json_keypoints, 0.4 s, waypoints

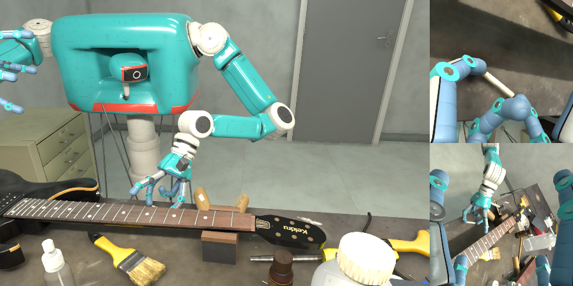R 462 -33 325, -39 86 -33, 90 44 9, 126, tips 0 -73 123, 72 0 123, 0 72 123, -72 0 123. L 438 202 15, 57 -33 -76, 66 -37 66, 66, tips 0 97 106, 30 0 123, 0 17 79, -30 0 123. Camera 967 401 430, -90 -11 -42, -12 99 -1
{"right": {"points": [508.0, -136.2, 363.9, 396.4, -64.6, 317.7, 527.2, -0.9, 331.4], "thumb": [0.0, -72.5, 123.2], "index": [72.4, 0.0, 123.3], "middle": [0.0, 72.4, 123.3], "ring": [-72.4, 0.0, 123.3]}, "left": {"points": [369.6, 241.2, 105.4, 466.0, 185.8, 42.9, 409.5, 218.1, -13.5], "thumb": [0.0, 96.8, 106.2], "index": [30.2, 0.0, 123.5], "middle": [0.0, 17.2, 78.8], "ring": [-30.2, 0.0, 123.5]}}

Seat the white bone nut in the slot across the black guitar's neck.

{"right": {"points": [508.0, -136.2, 363.7, 396.4, -64.6, 317.3, 527.2, -0.9, 331.2]}, "left": {"points": [369.5, 241.2, 103.9, 465.6, 185.7, 41.4, 410.0, 218.5, -14.8], "thumb": [0.0, 97.9, 105.1], "index": [30.7, 0.0, 124.0], "middle": [0.0, 17.1, 78.7], "ring": [-30.7, 0.0, 124.0]}}
